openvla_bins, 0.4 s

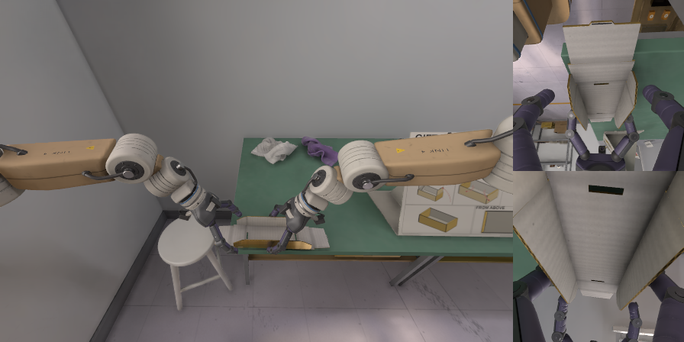R 41 182 499, -50 65 57, -2 65 -76, 73, tips 0 -46 146, 0 44 147. L -58 167 485, 57 66 49, 1 -61 79, 100, tips 0 58 146, 0 -58 146. Base. Camera 466, 0 -79 -61

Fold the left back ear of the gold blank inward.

128 128 128 128 128 128 118 128 125 128 128 132 129 131 145 121 128 128 128 202 128 128 128 128 128 128 128 128 128
